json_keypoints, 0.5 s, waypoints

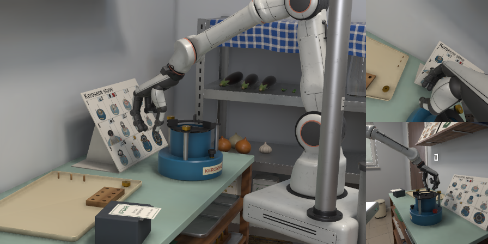R 622 133 173, -1 2 -100, 98 21 -1, 31, tips 22 40 176, 34 92 178, 9 92 178, -14 57 93, -31 55 84. Base. Camera -789 1433 607, 68 -70 -21, -72 -70 2
{"arm": {"points": [623.3, 131.0, 293.0, 597.2, 127.7, 173.2, 647.2, 138.1, 172.9], "thumb": [21.7, 40.0, 176.4], "index": [34.1, 92.3, 177.7], "middle": [8.7, 92.4, 177.9], "ring": [-14.0, 57.3, 93.5], "little": [-30.7, 55.3, 84.4]}, "base": [0.0, 0.0, 0.000]}

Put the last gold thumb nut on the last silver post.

{"arm": {"points": [609.7, 190.5, 257.2, 588.3, 177.4, 137.1, 624.4, 213.9, 137.7], "thumb": [21.5, 39.9, 176.4], "index": [34.1, 92.2, 177.7], "middle": [8.7, 92.3, 178.0], "ring": [-14.1, 57.4, 93.2], "little": [-30.0, 55.6, 84.2]}, "base": [0.2, 0.0, 0.000]}
